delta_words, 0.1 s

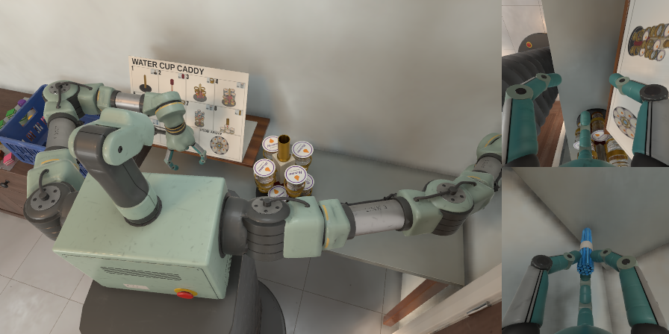R 583 936 512, 11 99 1, -7 0 100, 17, tips 0 -16 145, 15 9 145, -15 9 145. L -274 892 675, 0 100 0, -22 0 98, 82, tips 0 49 146, 42 -24 146, -43 -25 146. Base. Camera 1859, -6 82 57, 100 7 0

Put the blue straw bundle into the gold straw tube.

R left 12 up 54 away 6 tipaway 0 open 4t500527483i466480471m534480471 L right 0 tipaway 0 open 1t500500500i500500500m500500500 B500500500
